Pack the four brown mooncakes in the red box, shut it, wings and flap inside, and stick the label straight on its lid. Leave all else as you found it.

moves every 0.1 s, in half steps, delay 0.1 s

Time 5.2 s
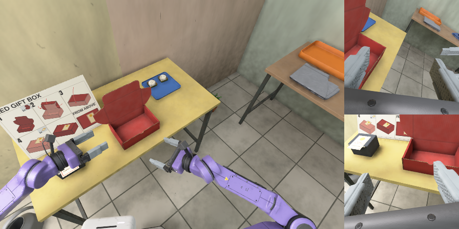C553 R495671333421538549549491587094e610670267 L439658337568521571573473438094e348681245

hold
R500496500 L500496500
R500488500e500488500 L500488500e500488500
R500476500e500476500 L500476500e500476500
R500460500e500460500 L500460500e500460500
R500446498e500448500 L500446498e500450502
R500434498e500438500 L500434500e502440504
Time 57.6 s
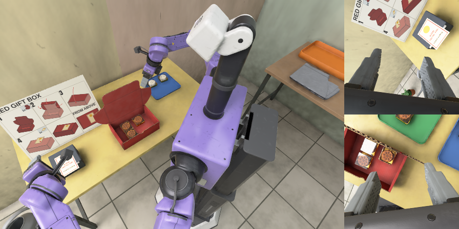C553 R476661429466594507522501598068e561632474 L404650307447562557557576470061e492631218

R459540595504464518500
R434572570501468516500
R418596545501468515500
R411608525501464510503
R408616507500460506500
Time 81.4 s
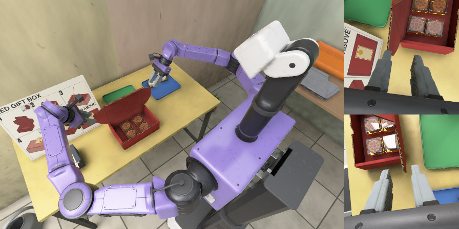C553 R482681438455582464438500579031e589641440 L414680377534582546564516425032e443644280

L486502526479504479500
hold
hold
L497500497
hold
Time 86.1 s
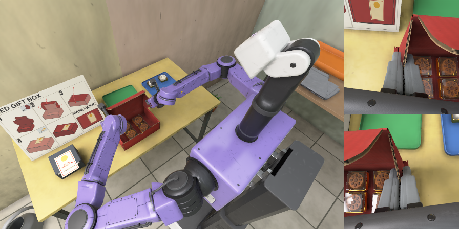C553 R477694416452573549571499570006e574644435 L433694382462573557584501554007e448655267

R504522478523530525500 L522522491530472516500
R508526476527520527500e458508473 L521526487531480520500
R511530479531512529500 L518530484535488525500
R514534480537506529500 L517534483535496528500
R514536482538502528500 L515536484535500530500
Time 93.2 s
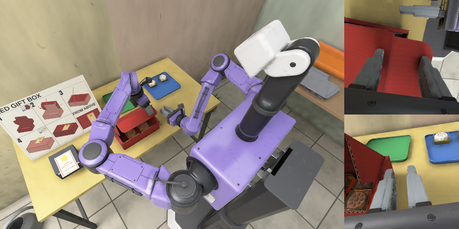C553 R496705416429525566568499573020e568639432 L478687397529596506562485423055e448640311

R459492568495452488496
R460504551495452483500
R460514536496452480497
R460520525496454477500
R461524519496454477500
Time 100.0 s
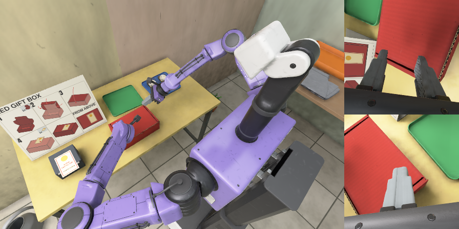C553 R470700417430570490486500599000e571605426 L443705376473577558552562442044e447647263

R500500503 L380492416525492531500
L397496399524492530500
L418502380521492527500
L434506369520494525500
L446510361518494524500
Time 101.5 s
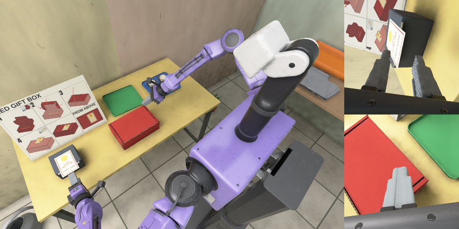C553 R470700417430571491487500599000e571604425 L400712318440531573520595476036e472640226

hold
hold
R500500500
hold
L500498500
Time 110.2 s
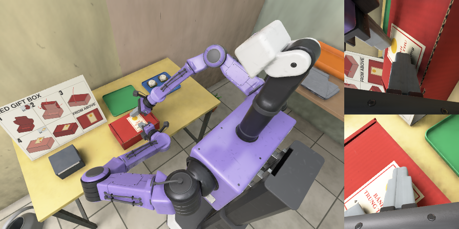C553 R453712406430571490485500599000e553616417 L467713391442539572525592470000e447658295

R514504482
R524504470 L512508484
R532504461 L508508491
R534504457499498499500
R535504455
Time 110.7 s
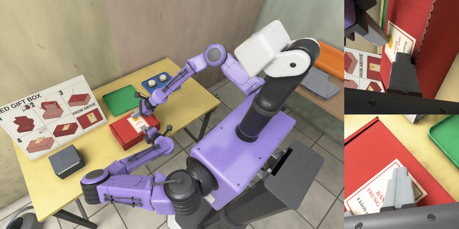C553 R456712403430570490485499599000e553614416 L471713387442539571525592470000e447659293

R529502463e499478487
R520502474
hold
hold
hold
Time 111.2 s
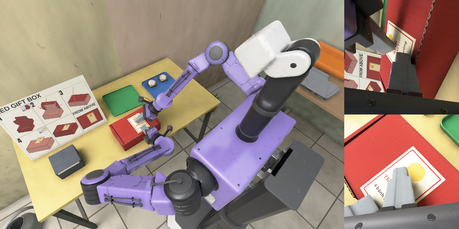C553 R461712396430571489484500599000e553610414 L471713386442539571525592470000e447659293

hold
R504468504500500500510 L499480490
R513440512500500500514 L491454478497500500510
R542428532 L459444469
R575438551500500500513 L423450461500500500515
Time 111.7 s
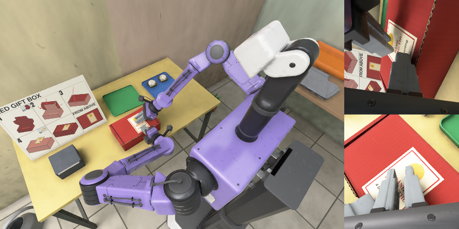C553 R461709397430571489484500599014e554607414 L471711385442540571525591469002e447658292

R601456568 L392466460
R613468579500500500513 L375476461500500500508e500458377
R617474583 L369480461
R613476579 L366480458500500500508
R585482556 L365480457
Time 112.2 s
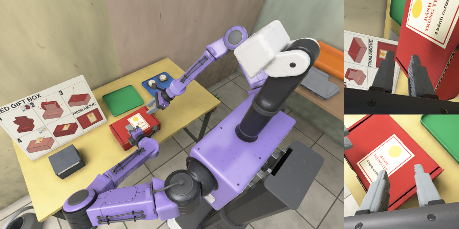C553 R479700409430571490485500599040e574599424 L452704378442541571525591468025e445649272

R549490531 L365478457500500500508
L365480457
L371482460
L405488469
L447492483
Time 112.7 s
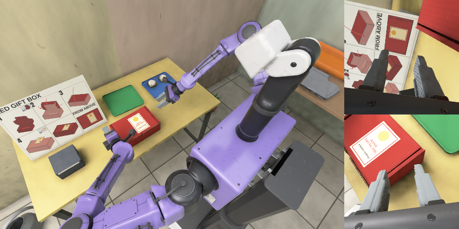C553 R490697416430571489484500599040e587598429 L423700369442541571526591468041e450642254

hold
hold
hold
hold
R500500500
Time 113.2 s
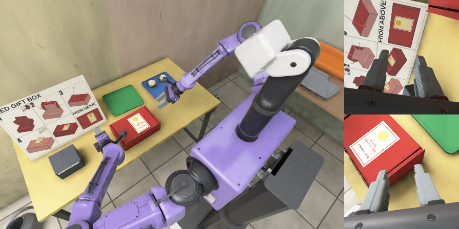C553 R490697416430571489485500599040e586598429 L419699368443541571525591468041e450641253

hold
hold
hold
hold
hold
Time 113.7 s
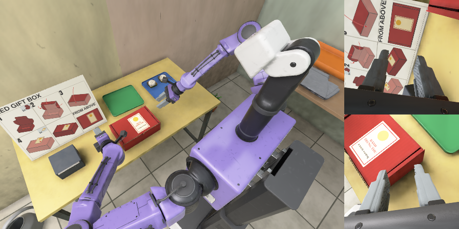C553 R490697416430571489485500599040e587598429 L419699368442541571525591468041e450641253

hold
hold
hold
hold
hold
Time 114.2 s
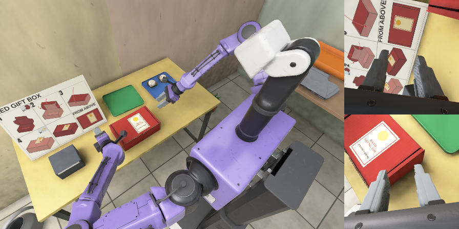C553 R490697416430571489485500599040e587598429 L419699368442541571525591468041e450641253

done
